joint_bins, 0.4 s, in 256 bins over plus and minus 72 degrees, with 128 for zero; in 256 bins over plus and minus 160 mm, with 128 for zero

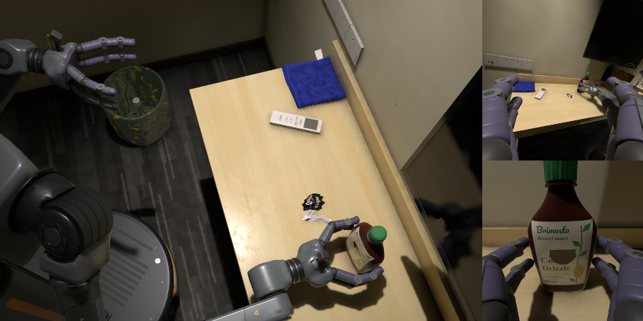R joints -41 13 52 108 -142 6 -89, 404 -754 91, 74 -66 -14, -66 -75 0, 115, tips 22 -68 176, 22 67 176, -22 67 176, -22 -67 176. L joints -13 18 -7 140 -102 57 -122, 431 -55 339, 37 -92 -7, -90 -38 23, 151, tips 22 88 176, 22 -88 176, -22 -88 176, -22 88 176. Torso joints 579. Camera -8 -625 1281, 37 20 -91, 49 -87 0

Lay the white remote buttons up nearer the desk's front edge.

126 126 128 131 129 127 128 223 128 119 128 128 137 128 128 137 128 128 119 128 128 128 128 128 128 128 128 255 128 128 128 128 128 128 128 128 128 128 128 128 128
